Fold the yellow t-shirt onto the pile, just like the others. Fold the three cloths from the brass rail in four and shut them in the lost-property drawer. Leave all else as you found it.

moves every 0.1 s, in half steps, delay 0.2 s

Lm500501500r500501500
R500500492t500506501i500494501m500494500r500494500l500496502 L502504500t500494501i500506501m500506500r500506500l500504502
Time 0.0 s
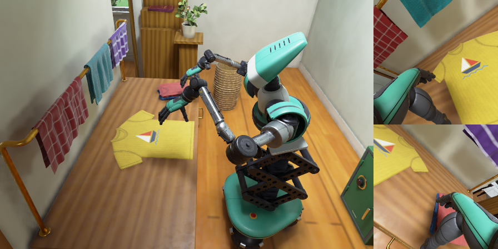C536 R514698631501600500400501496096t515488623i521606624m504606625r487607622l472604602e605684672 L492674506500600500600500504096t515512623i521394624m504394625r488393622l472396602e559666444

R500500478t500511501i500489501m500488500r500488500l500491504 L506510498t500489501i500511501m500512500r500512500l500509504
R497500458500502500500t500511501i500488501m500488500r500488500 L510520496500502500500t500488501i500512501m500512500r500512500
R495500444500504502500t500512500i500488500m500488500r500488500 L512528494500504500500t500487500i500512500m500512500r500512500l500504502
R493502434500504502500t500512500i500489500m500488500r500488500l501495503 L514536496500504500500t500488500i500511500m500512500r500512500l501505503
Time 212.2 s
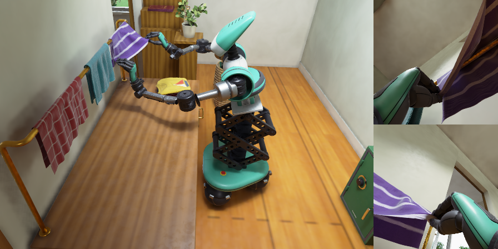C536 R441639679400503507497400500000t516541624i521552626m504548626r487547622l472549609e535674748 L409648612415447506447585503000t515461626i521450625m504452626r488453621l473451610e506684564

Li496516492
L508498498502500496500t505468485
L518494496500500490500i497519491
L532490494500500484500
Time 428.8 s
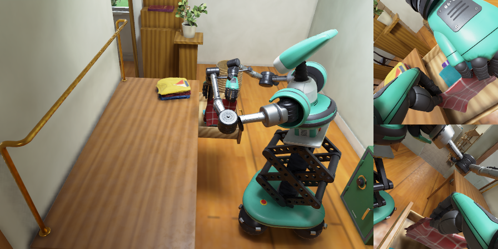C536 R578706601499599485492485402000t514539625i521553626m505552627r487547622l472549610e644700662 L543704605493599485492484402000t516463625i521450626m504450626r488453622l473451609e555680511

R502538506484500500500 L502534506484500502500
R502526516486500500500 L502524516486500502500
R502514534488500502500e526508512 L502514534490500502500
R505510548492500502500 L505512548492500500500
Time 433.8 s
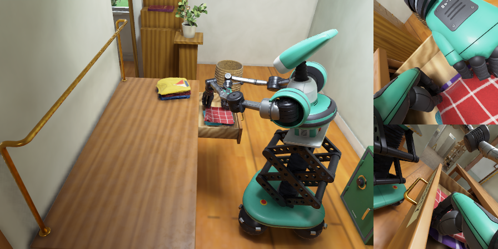C536 R582752655498597474493474404001t514541623i520556625m504556625r487555622l471557610e660709668 L547751659491596475493474404001t516461623i521445626m504444625r487444623l471442610e576687570

R500498504t500493501i500506500m500506500r501506500l501506499 L500498504t500507500r501494500l501495499
R500500504 L502500504t500502500m500498500
R500500504r500503500 L502500506
R500500504 L500500506
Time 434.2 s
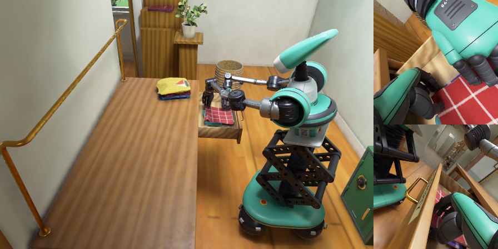C536 R582752656498597474493474404034t515522625i521571625m504571625r488570622l472573610e659708668 L548750660491596475492474404034t515478624i521429625m504429625r488430622l472427610e577686572

R500498504 L500498506
R500498506 L500498504
L500498504
R502500502
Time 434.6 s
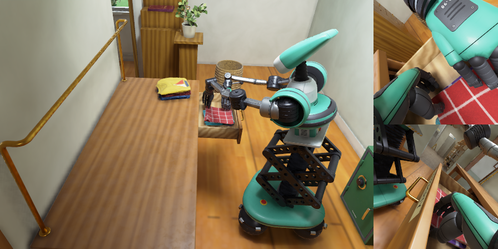C536 R582752657498597474493474404034t515522625i521571625m504571626r487571622l472574609e659708668 L548750661491596475492474404034t515478624i521429625m504429625r488428622l472427609e579685574

hold
hold
hold
R500492506504500500500 L500492504504500500500
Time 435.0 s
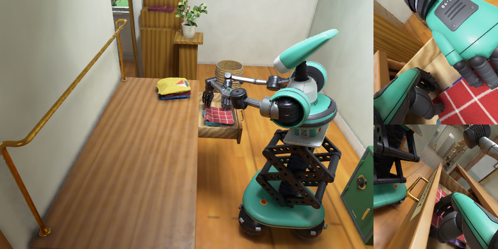C536 R583752657498597474493474404034t515522625i521571625m504571626r487571622l472574609e659708668 L548750662491596475492474404034t515478624i521429625m504429625r488428622l472427609e580685575

R500484510506500500500 L502484508508500498500
R500472508510500500500 L502474508510500498500
R500464502512500500500e508484516 L500466504512500500500
R500458500514500500500 L500458500514500500500e459490459
R500456498514500498500 L500454496514500498500
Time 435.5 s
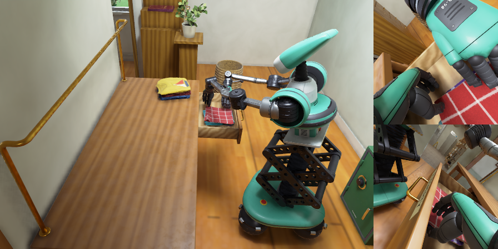C536 R583749659498598479493479402034t515522625i521571625m504571626r487571622l472574609e660706670 L548747663492598480492479403034t515478624i521429625m504429625r488428622l472427609e576685571

R500454496512500498500 L500456496514500498500
R500456498512500500500 L500458498512500498500
R502464500510500500500 L500464498510500500500
R502472500508500500500 L502472500506500500500
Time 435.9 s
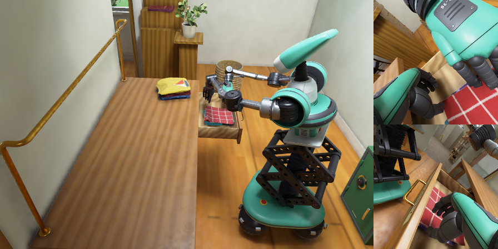C536 R583740659499599489492489401034t515522625i521571625m504571626r487571622l472574609e661702672 L548738663492599490492489401034t515478624i521429625m504429625r488428622l472427609e569683563

R500486498 L502484500
R500494498 L500494500
hold
hold
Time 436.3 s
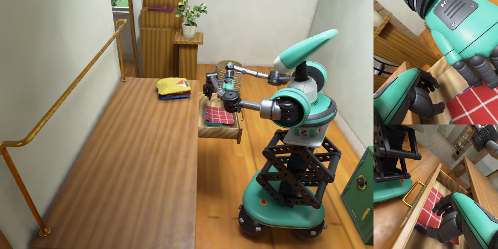C536 R583735659499600493492493401034t515522625i521571625m504571626r487571622l472574609e661701673 L548733663492599493492493401034t515478624i521429625m504429625r488428622l472427609e567682561

hold
hold
L502500500
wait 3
R500484500500502500500 L502486498502500500500
R500468500502504500500 L504468496504500500500
R502450500502506500500 L506448492506500500500
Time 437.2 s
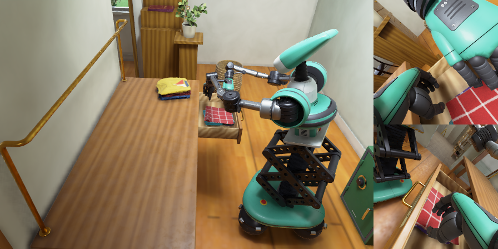C536 R583735659499600493492493401034t515522625i521571625m504571626r487571622l472574609e661701673 L548733663492599493492493401034t515478624i521429625m504429625r488428622l472427609e567682561

R506442500502508500500 L506438488506500498500
R510442500504510500500 L506436486508500498500
R512452502504510500500 L504442482508500498500e480478466
R514464506496516502500 L502452476506496498500
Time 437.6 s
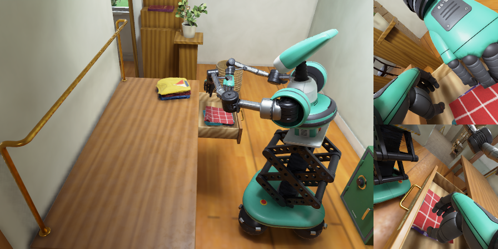C536 R583725659499600495487495401034t515522625i521571625m504571626r487571622l472574609e662698675 L549723662493600497492497400034t515478624i521429625m504429625r488428622l472427609e564679556

R520474512490526504500 L498458470506492498500
R528484518486530506500 L495468464506490496500
R534486524484530506500e570506517 L493470458506490496500
R540488525482530506500 L491474452504490494500
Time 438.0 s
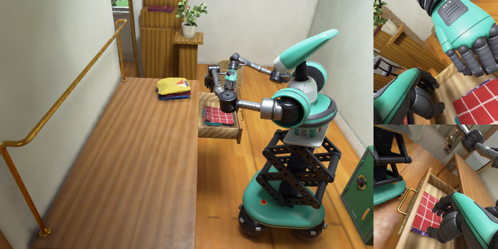C536 R587718661496600492474491404034t515522625i521571625m504571626r487571622l472574609e670699677 L549714657494600502496502400034t515478624i521429625m504429625r488428622l472427609e559676548

R542490527484532506500 L489476448504490494500
R544492525484532506500 L489478446504490496500
R546494523484532506500 L491480444504488496500
R544496517484530508500 L491480446506488496500
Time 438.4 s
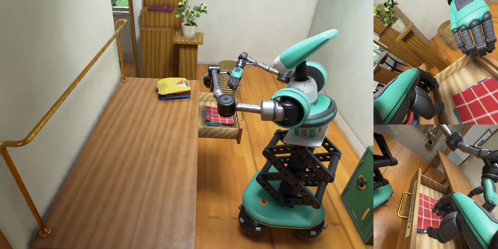C536 R594716665489598483454479413034t515522625i521571625m504571626r487571622l472574609e686699680 L547709647497600506503506400034t515478624i521429625m504429625r488428622l472427609e556676536

R542498511486530510500 L491482448506488496500
R540502505486530512500 L493484450504488498500
R542506503488530512500e604460489 L493484454504488500500e497490448
R538508503490526512500e592444489 L495486462504488502500
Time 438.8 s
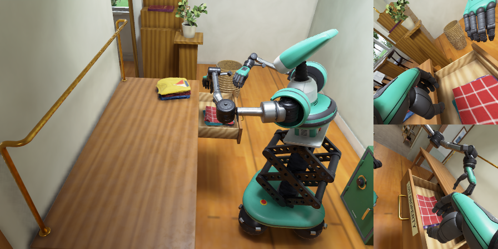C536 R603715668478595476438468428034t515522625i521571625m504571626r487571622l472574609e706697678 L545705636499600510512510401034t515478624i521429625m504429625r488428622l472427609e554676524

R530508500494520510500e574442489 L496488468504490500500
R526510500494518508500e558460485 L498492472504490500500
R528514498492518508500e554502471 L496494468504490500500
R532518498490522512500e555546451 L495490464504488502500
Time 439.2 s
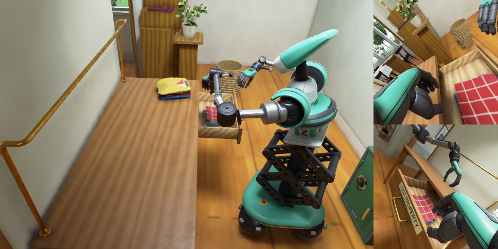C536 R609716669466591476430458442034t515522625i521571625m504571626r487571622l472574609e722687676 L544702629497599513519513403034t515478624i521429625m504429625r488428622l472427609e554675516

R538520501490528514500 L495486458504488502500
R540524501490530512500 L495486454504486502500
R534524502490530514500 L495486450506486502500
R526528500490530514500 L495488448506486500500
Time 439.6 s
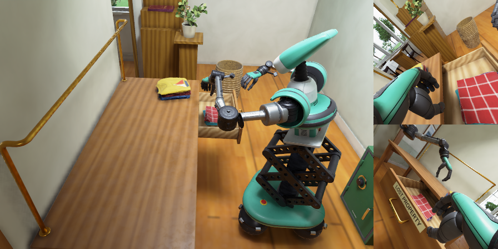C536 R615720668454586477426449457034t515522625i521571625m504571626r487571622l472574609e733698663 L543700621495599516528516405034t515478624i521429625m504429625r488428622l472427609e556674507

R518532498492530514500 L495488444506484500500
R510536494494530516500 L493488442506482502500
R504542486496528518500 L493490438506480504500
R500554474496526518500e513542414 L495488434506480504500
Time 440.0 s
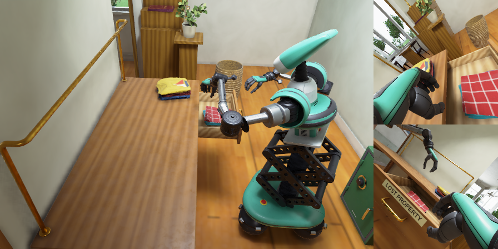C536 R620725669441579483424439477034t515522625i521571625m504571626r487571622l472574609e740709646 L542698611492598520538521410034t515478624i521429625m504429625r488428622l472427609e559674495

R496566466496526518500e503546402 L495488430506478504500
R495576464498526520500e488554384 L495490428506478504500
R494578466498526520500 L495490426506478504500
R492578474498524518500 L495490428506478504500
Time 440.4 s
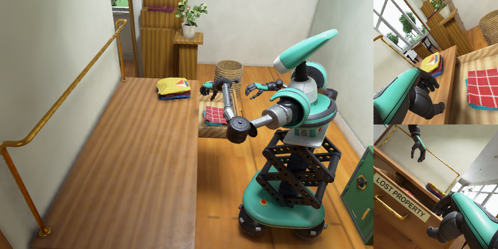C536 R619736664429570494430429493034t515522625i521571625m504571626r487571622l472574609e740719626 L540695597486596523550527418034t515478624i521429625m504429625r488428622l472427609e566672481

R488572484498518512500 L495490432506478504500
R488566492498510506500 L495492438504478504500
R488556498 L497494448502482502500
R490542502 L499494460502486502500
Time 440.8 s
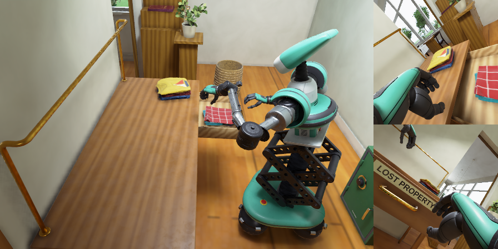C536 R617751660421562505438421504034t515522625i521571625m504571626r487571622l472574609e731728607 L539694583479595525561532428034t515478624i521429625m504429625r488428622l472427609e576669468

R492528500 L500496474502490502500
R496514500 L500498488
hold
hold
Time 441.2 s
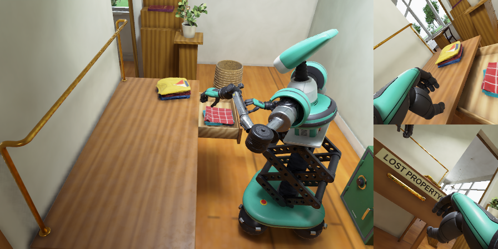C536 R615759660421561505439421504034t515522625i521571625m504571626r487571622l472574609e727730606 L538693575475594524567535435034t515478624i521429625m504429625r488428622l472427609e581667464

hold
Rt503502500i500503500
Rt526514498i501519500m500511503r500504501
Rt547533486i503542494m500538502r499520502l498508499
Rt547551470i505559478m500557493r497543497l493523494
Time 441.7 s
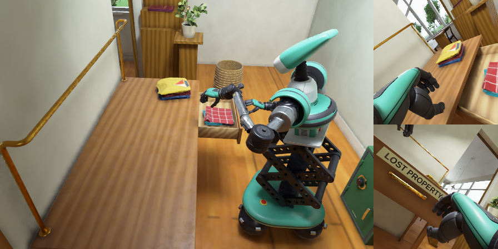C536 R615760660421562505439421504035t523526625i521577626m504574627r487572622l472574609e727730606 L538693575475594524567534435034t515478624i521429625m504429625r488428622l472427609e581667464

Rt522560458i504546477m500564475r496555485l490539484
Rt493551461i502527480m501538480r497544480l491535481
Rt484530478i501511489r498524484l496521486
Rt491509494i500497502m500505495r499510492l499508493
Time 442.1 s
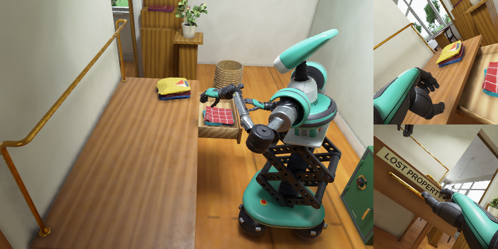C536 R615760660421562505439421504035t568592582i526638603m504646610r483630611l462612596e727730606 L538693575475594524567534435034t515478624i521429625m504429625r488428622l472427609e581667464

Rt498496506i498459520m500484511r500499501l499503497
Rt499483517i496415506m500427516r503455518l501484510
Rt489473522i495412463m501396481r506408499l510439512
Rt476471519i496448445m501420444r506411457l517420480
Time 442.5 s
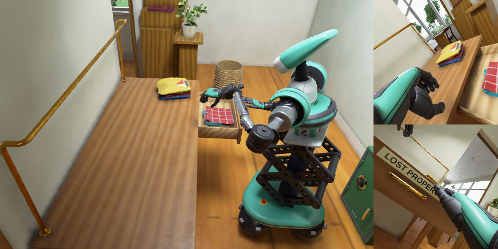C536 R615760660421562505439421504000t558596583i525593619m504620623r484626613l461616592e727730606 L538693575475594524567534435034t515478624i521429625m504429625r488428622l472427609e581667464

Rt480479510m501467448r504451438l513442454
Rt488490504l509480460
Rt498496501i500501496m500500493l503499484
Rt499498501m500501494l501500496
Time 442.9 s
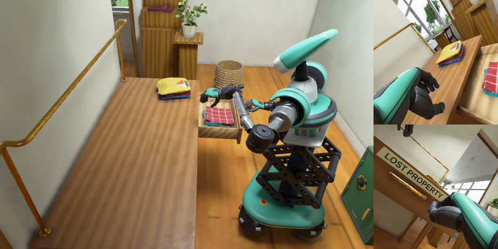C536 R615760660421562505439421504000t535567602i521541565m506539570r490538562l478536561e727730606 L538693575476594524567534435034t515478624i521429625m504429625r488428622l472427609e581667464

R496500502
R484502504t499499500l501500498e494506516
R472502506t499500499l500500498
R466502506
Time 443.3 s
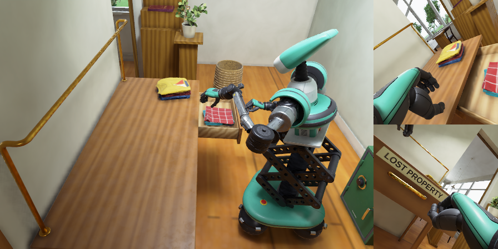C536 R613760660421562505439421504000t535565602i521542563m506540564r490538559l478536557e727731607 L538693575476594524567534435034t515478624i521429625m504429625r488428622l472427609e581667464

R464498503l500501499
R464498503
R466498500l500501499
R470500502
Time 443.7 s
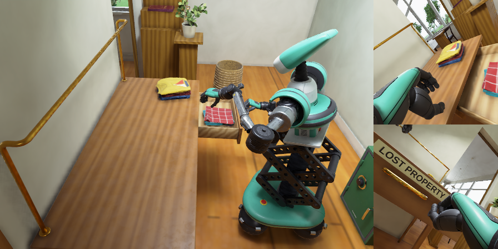C536 R606760661421562505439421504000t534566602i521542563m506540564r490538559l478537555e723733611 L538693575475594524567534435034t515478624i521429625m504429625r488428622l472427609e581667464

R474500500
R476498502
R476498502
R474498500
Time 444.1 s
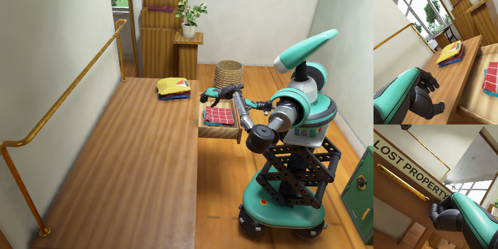C536 R600760662421562505439421504000t534565602i521542563m506540564r490538559l478537555e720735614 L538693575475594524567534435034t515478624i521429625m504429625r488428622l472427609e581667464

R472500500
R462498501t500501501
R454500503e474508524
R450500503e472508528
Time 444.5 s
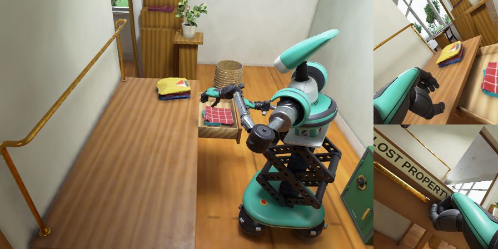C536 R596760662421561505439421504000t534564600i521542563m506540564r490538559l478537555e716737615 L539692575475594524567535435034t515478624i521429625m504429625r488428622l472427609e581667464

R446498503
R442498503
R436498503t500502502
R432498503
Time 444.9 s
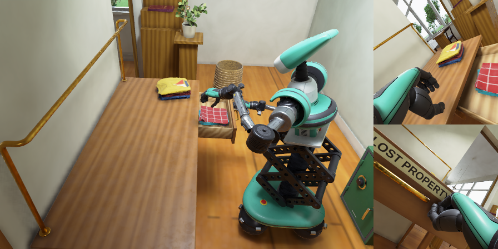C536 R587760663421561504439421504000t535564600i521542563m506540564r490538559l478537555e710738620 L539692575475594524567535435034t515478624i521429625m504429625r488428622l472427609e581667464

R430498503
R432500503
R432500503t499503502
R432500503
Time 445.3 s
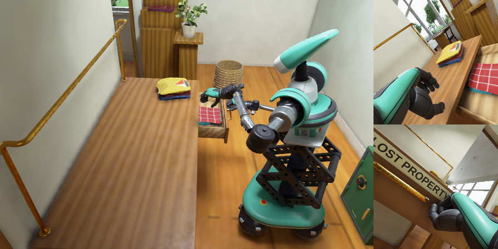C536 R575760663421561504439421504000t535565601i521542563m506540564r490538559l478537555e701740624 L539692575475594524567535435034t515478624i521429625m504429625r488428622l472427609e581667464

R430498503e448498531
R430498503t498502501e451494539
R430500505e449492537
R432500505e444494527
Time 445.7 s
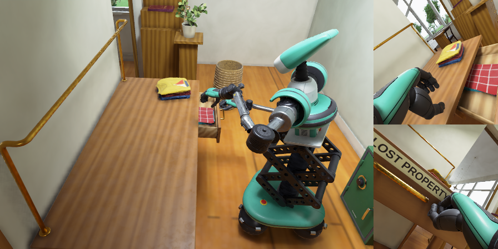C536 R563760664421561504439421504000t535565603i521542563m506540564r490538559l478537555e691740629 L539692575475594524567535435034t515478624i521429625m504429625r488428622l472427609e581667464

R432500505e440492517
R432500505
R432500505
R434500507500502498500
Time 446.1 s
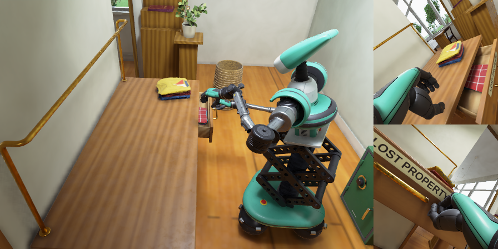C536 R552760664421561504439421503000t535565602i521542563m506540564r490538559l478537555e680739631 L539692575475594524567535435034t515478624i521429625m504429625r488428622l472427609e581667464

R436498507
R440498505t497502501
R446500505t497502500
R454500505
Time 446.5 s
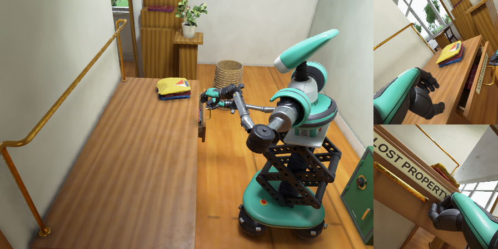C536 R541760665421561504439421503000t535565602i521542563m506540564r490538559l478537555e668737631 L539692575475594524567535435034t515478624i521429625m504429625r488428622l472427609e581667464

R462498505
R470498504
R478498504
R484498504
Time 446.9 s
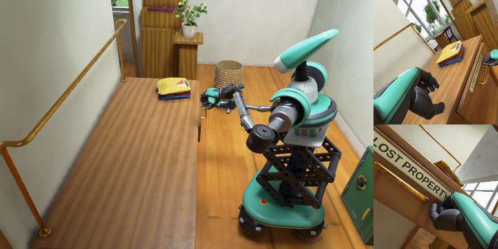C536 R535760665421561504439421503000t535565602i521542563m506540564r490538559l478537555e661734631 L538692575475594524567535435034t515478624i521429625m504429625r488428622l472427609e581667464

Rt497502500
hold
hold
R486498504
R480498504t496502501
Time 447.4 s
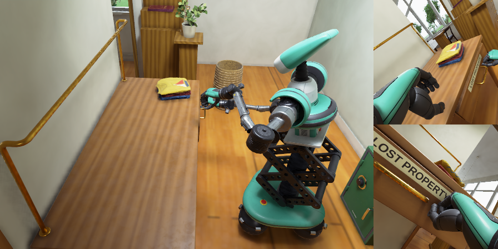C536 R534760665421561505439421503000t535565602i521542563m506540564r490538559l478537555e660734631 L538692575475594524567535435034t515478624i521429625m504429625r488428622l472427609e581667464

R476498506
R476498506
R478500504
R480500504
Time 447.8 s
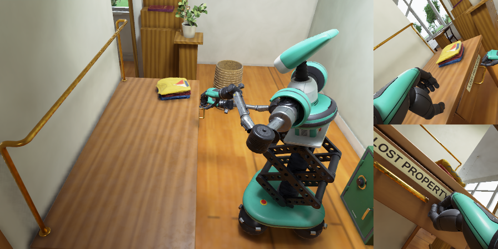C536 R531760666421561505439421503000t534565602i521542563m506540564r490538559l478537555e658733631 L538692575475594524567535435034t515478624i521429625m504429625r488428622l472427609e581667464

R482498504
R484498502t498502501
hold
Rt498503501
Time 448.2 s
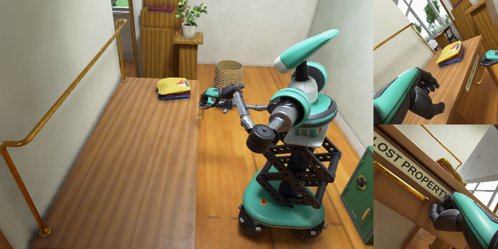C536 R530760666421561505439421503000t533565601i521542563m506540564r490538559l478537555e656732631 L539692575475594524567535435034t515478624i521429625m504429625r488428622l472427609e581667464

hold
Rt499503501
R486498502 Lt500502500i500498500m500497500r500497500l500497500
R494498502 Lt500508500i500492500m500491500r500492500l500491500
R502498500 Lt500513500i500487500m500487500r500489500l500486500
R516500500 Lt500516500i500484500m500484500r500484500l500485498
R530500500t499503499 Lt500517500i500483500m500483500r500484500l500486496
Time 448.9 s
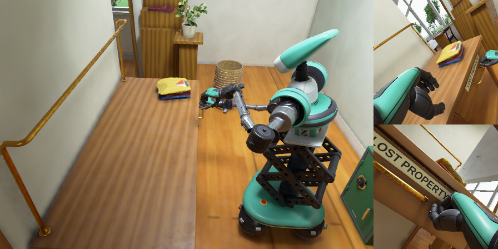C536 R530760666421561505439420503000t534565603i521542563m506540564r490538559l478537555e657732631 L538692575475594524567535435044t515483625i521424625m504423625r488423622l472420610e581667464

R542500499500502496500t500501499e552520513 Lt500515500i500483500m500483500r500485499l500487495
R546498497500502496500t501500499e558518517 Lt500516499i500485499m500484500r500487499l500488494
R546496497500504496500t501499499e560514519 Lt500511498
R544494497e558510523 Li500496499r500494500
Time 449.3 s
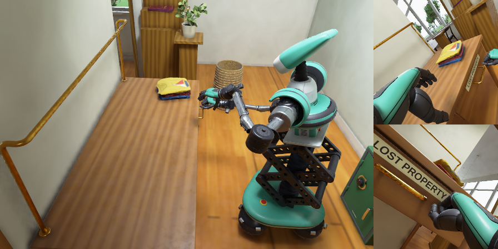C536 R537760666422562506438422504000t534566603i521543563m506540564r490538559l478537555e666736633 L538693575476594524567534435088t515504625i521400625m504401626r488403622l472401605e581667464

R544490497500502496500t500500499e560504531 Lr500495500
R546488497498502496500e561496541
R544484497500502496500e561484559
R540480495500502498500e559458597
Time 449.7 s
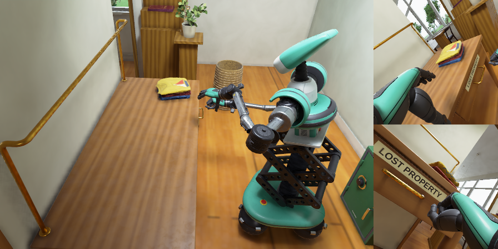C536 R546759665424564507436424505000t535565603i521542563m506540564r490538559l478537555e679737639 L538693575476594524567534435096t515512623i521394624m504394626r488394621l473399604e581667464

R540478495500502498500e552426631
R546482501498502496500e544418617
R548482501498502496500e539434575
R544480497498502496500e535452546
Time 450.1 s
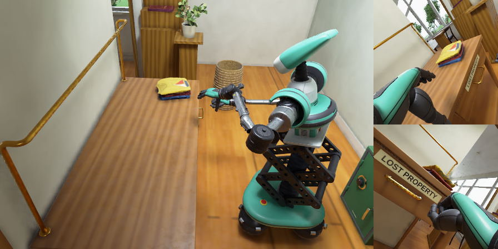C536 R554755664425566508434425507000t535565602i521542563m506540564r490538559l478537555e690725661 L538693575476594524567534435096t515512623i521394624m504394626r488393621l473399604e581667464

R540476497500502496500e533460536
R536480497500502494500e528464530
R528482498
R520484498
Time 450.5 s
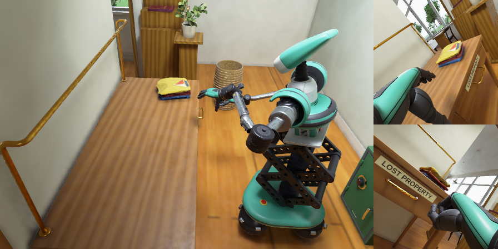C536 R564751664427568509432427509000t535565602i521542563m506540564r490538559l478537555e697716669 L538693575476594524567534435096t515512623i521394624m504394626r488393621l473399604e581667464

R512492498
hold
hold
hold
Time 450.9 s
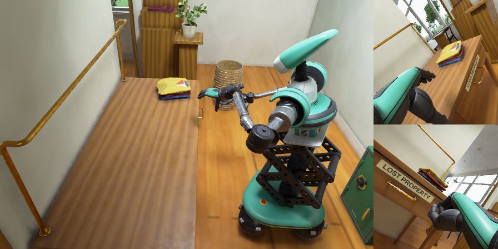C536 R567749664428569509431428509000t535565602i521542563m506540564r490538559l478537555e699713670 L538693575475594524567534435096t515512623i521394624m504394626r488393621l473399604e581667464

Rt499499501i500498504m500500501
Rt499488510i500494525m500498512r500499503l501499501
Rt493463523i501511552m499510541r500497525l502496513
Rt484436520i502550557m499541556r498526558l500507541
Ri502564536m498564544r497562557l494540551
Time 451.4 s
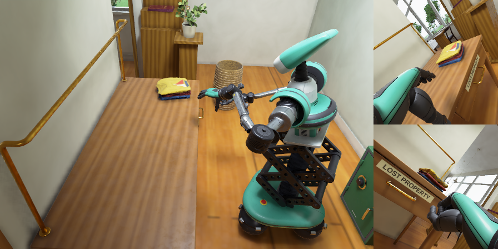C536 R567749664428569509431428509000t535549615i520536590m506538581r490535566l479535558e699713670 L538693575475594524567534435096t515512623i521394624m504394626r488393621l473399604e581667464

Rt487461498i500550506m499554519r498564533l493565533
Rt493481495l495558505
Rt497490497i499508497m500510499r500517498
Rr500509498l500511495
